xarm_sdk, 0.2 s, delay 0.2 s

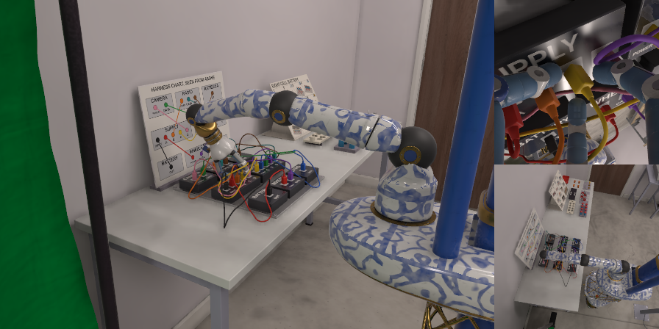R 610 -83 865, -39 -39 -83, -56 -62 55, 32, tips 0 -23 146, 21 12 146, -21 13 146. Base. Camera -92 1018 1375, 49 -80 -34, -85 -52 0
arm.set_servo_cartesian([610.1, -83.1, 865.3, 146.5, 1.6, -43.1])
arm.set_gripper_position(189)
arm.move_thumb(0.0, -22.9, 145.8)
arm.move_index(21.0, 12.0, 146.4)
arm.move_middle(-20.8, 12.6, 146.3)
base.move(0.0, 0.0, 0.0)

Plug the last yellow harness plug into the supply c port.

arm.set_servo_cartesian([610.2, -83.1, 881.8, 146.5, 1.6, -43.0])
arm.set_gripper_position(205)
arm.move_thumb(0.0, -23.7, 147.1)
arm.move_index(21.1, 12.3, 146.1)
arm.move_middle(-23.9, 14.3, 146.4)
